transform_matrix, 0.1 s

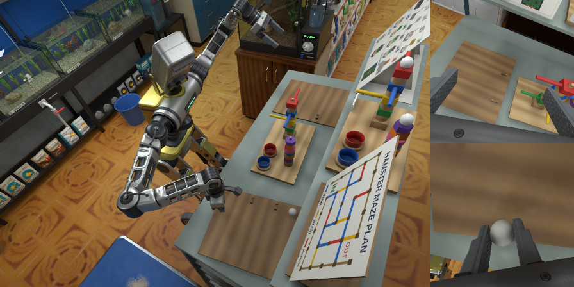R 359 -353 55, 4 2 -100, 35 -94 0, 29. L 433 319 408, 77 0 -64, 1 -100 0, 110. Base. Camera 648 -769 1010, -34 57 -75, 92 35 -16
right matrix: 0.938 0.345 0.038 0.359 0.345 -0.939 0.016 -0.353 0.041 -0.002 -0.999 0.055; gripper: 0.029
left matrix: 0.640 0.008 0.768 0.433 0.007 -1.000 0.004 0.319 0.768 0.003 -0.640 0.408; gripper: 0.110
base: 0.000 0.000 0.000

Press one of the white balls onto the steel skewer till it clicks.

right matrix: 0.925 0.378 0.030 0.385 0.377 -0.926 0.012 -0.315 0.033 0.000 -0.999 0.081; gripper: 0.026
left matrix: 0.641 0.008 0.768 0.434 0.007 -1.000 0.004 0.319 0.768 0.003 -0.641 0.407
